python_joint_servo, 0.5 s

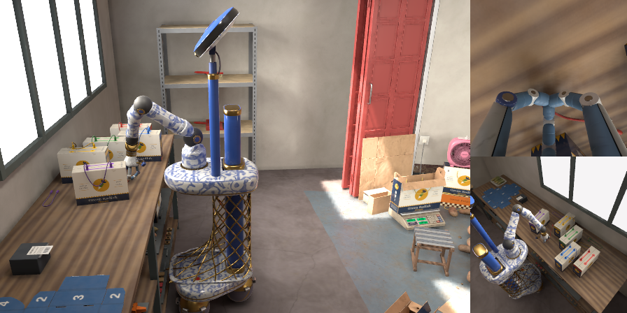R joints -27 47 -50 126 76 42 -111, 445 -68 15, 12 10 -99, 83 53 16, 0, tips 0 -6 134, 4 4 133, -8 5 134. Torso joints 572. Base. Camera -29 2241 1039, -6 -93 -36, -100 7 -1
arm.servo_j([-0.476, 0.813, -0.867, 2.192, 1.323, 0.731, -1.934])
arm.gripper.move(0.000)
arm.move_thumb(0.000, -0.006, 0.134)
arm.move_index(0.004, 0.004, 0.133)
arm.move_middle(-0.008, 0.005, 0.134)
torso.move(0.572)
base.move(0.000, 0.000, 0.000)

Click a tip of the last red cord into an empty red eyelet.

arm.servo_j([-0.350, 0.760, -0.870, 2.372, 1.426, 0.693, -2.251])
arm.move_thumb(0.000, 0.002, 0.128)
arm.move_index(-0.003, -0.002, 0.126)
arm.move_middle(0.002, -0.002, 0.126)
